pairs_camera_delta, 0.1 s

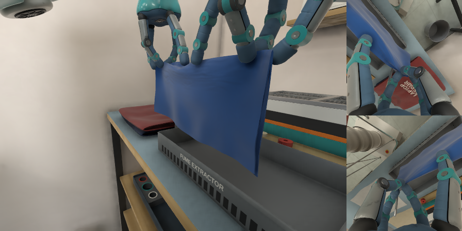R 76 -61 152, 0 96 27, 81 -15 56, 0, tips 0 -8 121, 76 0 122, 0 3 118, -22 0 123. L -26 -107 323, 0 97 24, -81 14 -57, 0, tips 0 -1 121, 76 0 122, 0 -14 121, -23 0 124. Base. Head 39 15. Camera 175, 0 -97 -26

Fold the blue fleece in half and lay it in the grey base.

R: position x=+0 y=+0 z=+0 thumb thumb_x=+0 thumb_y=+19 thumb_z=-14 index index_x=-1 index_y=+0 index_z=+0 middle middle_x=+0 middle_y=-22 middle_z=-18 ring ring_x=+0 ring_y=+0 ring_z=+0 | L: position x=+0 y=+0 z=+0 thumb thumb_x=+0 thumb_y=-18 thumb_z=-15 index index_x=+0 index_y=+0 index_z=+0 middle middle_x=+0 middle_y=+26 middle_z=-18 ring ring_x=+1 ring_y=+0 ring_z=+0 | base forward=+2 left=+0 turn_left=+0.4
